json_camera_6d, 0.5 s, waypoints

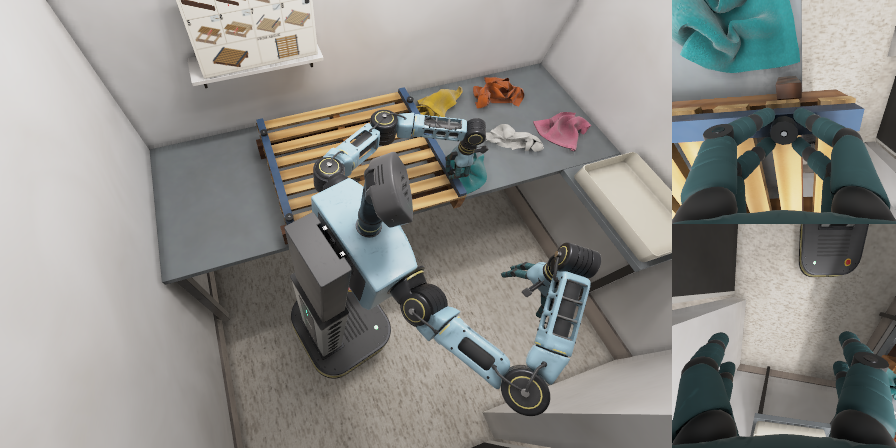R 531 184 967, -2 47 88, -52 -76 39, 112, tips 19 -66 131, 19 66 131, -19 66 131, -19 -66 131. L 460 -202 1354, -2 47 88, 23 86 -46, 19, tips 18 18 131, 19 -17 131, -19 -17 131, -19 17 131. Base. Camera 1245, 2 -47 -88
{"right": {"position": [0.531, 0.184, 0.967], "rotation": [-0.851, 0.457, -0.258, -0.525, -0.756, 0.391], "gripper": 0.112, "thumb": [0.019, -0.066, 0.131], "index": [0.019, 0.066, 0.131], "middle": [-0.019, 0.066, 0.131], "ring": [-0.019, -0.066, 0.131]}, "left": {"position": [0.460, -0.202, 1.354], "rotation": [0.974, -0.192, 0.124, 0.228, 0.859, -0.459], "gripper": 0.019, "thumb": [0.018, 0.018, 0.131], "index": [0.019, -0.017, 0.131], "middle": [-0.019, -0.017, 0.131], "ring": [-0.019, 0.017, 0.131]}, "base": [0.000, 0.000, 0.000]}

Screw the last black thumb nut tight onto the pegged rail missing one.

{"right": {"position": [0.530, 0.184, 0.967], "rotation": [-0.851, 0.458, -0.257, -0.525, -0.755, 0.393], "gripper": 0.112, "thumb": [0.019, -0.066, 0.131], "index": [0.019, 0.066, 0.131], "middle": [-0.019, 0.066, 0.131], "ring": [-0.019, -0.066, 0.131]}, "left": {"position": [0.460, -0.202, 1.354], "rotation": [0.465, -0.775, 0.429, 0.885, 0.417, -0.206], "gripper": 0.007, "thumb": [0.018, 0.012, 0.131], "index": [0.019, -0.013, 0.131], "middle": [-0.019, -0.012, 0.131], "ring": [-0.019, 0.012, 0.131]}, "base": [0.000, 0.000, 0.000]}
